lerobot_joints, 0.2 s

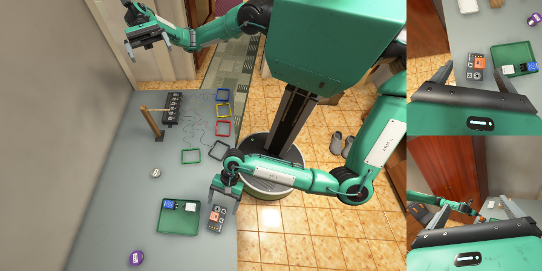R joints 0 58 36 116 -51 69 -40, 466 -402 585, 48 87 -11, 87 -49 0, 110. L joints 45 10 -69 88 8 -91 -100, 641 -2 155, 59 17 -79, 26 -96 -1, 92. Torso joints 804. Camera 759 97 922, -36 -40 -84, -63 77 -10
{"right_j1.pos": -0.5, "right_j2.pos": 58.3, "right_j3.pos": 36.4, "right_j4.pos": 116.1, "right_j5.pos": -51.2, "right_j6.pos": 68.8, "right_j7.pos": -39.6, "right_grip.pos": 100, "left_j1.pos": 45.4, "left_j2.pos": 9.8, "left_j3.pos": -69.2, "left_j4.pos": 88.1, "left_j5.pos": 7.5, "left_j6.pos": -91.0, "left_j7.pos": -100.4, "left_grip.pos": 84, "t1.pos": 804.0}

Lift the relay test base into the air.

{"right_j1.pos": -0.5, "right_j2.pos": 58.2, "right_j3.pos": 36.4, "right_j4.pos": 116.1, "right_j5.pos": -51.2, "right_j6.pos": 68.8, "right_j7.pos": -39.6, "right_grip.pos": 100, "left_j1.pos": 44.7, "left_j2.pos": 5.9, "left_j3.pos": -68.8, "left_j4.pos": 80.0, "left_j5.pos": 8.1, "left_j6.pos": -88.6, "left_j7.pos": -98.8, "left_grip.pos": 84, "t1.pos": 804.1}
